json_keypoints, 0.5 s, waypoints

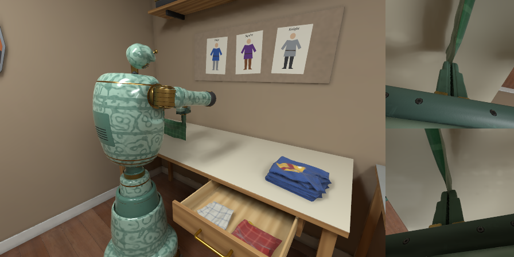R 449 4 963, 0 0 -100, 100 -1 0, 2. L 449 248 964, 0 -1 -100, -100 -1 0, 2. Base. Camera -521 -921 1320, 73 63 -29, 65 -76 -1
{"right": {"points": [449.3, 3.6, 1082.6, 438.1, 3.7, 962.7, 460.0, 3.5, 962.6]}, "left": {"points": [449.7, 249.6, 1084.4, 438.5, 248.4, 964.5, 460.3, 248.6, 964.4]}, "base": [0.0, 0.0, 0.000]}

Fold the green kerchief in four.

{"right": {"points": [449.6, 4.9, 1081.9, 438.6, 4.6, 961.9, 459.7, 4.4, 961.8]}, "left": {"points": [450.1, 251.0, 1083.9, 439.4, 249.5, 963.9, 460.2, 249.8, 963.8]}, "base": [0.5, -40.1, 0.001]}
